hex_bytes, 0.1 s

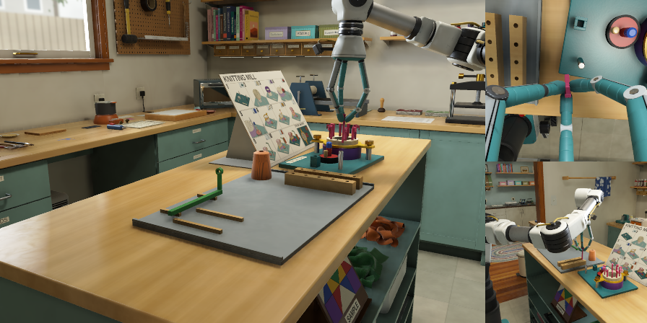R 259 151 1139, -4 100 -1, 84 4 54, 3, tips 0 -6 199, 8 5 199, -8 5 199. Camera 311, 0 23 97, 100 1 0

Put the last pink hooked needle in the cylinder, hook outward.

8688B280280980F5F5FFF800800800800800800800800800
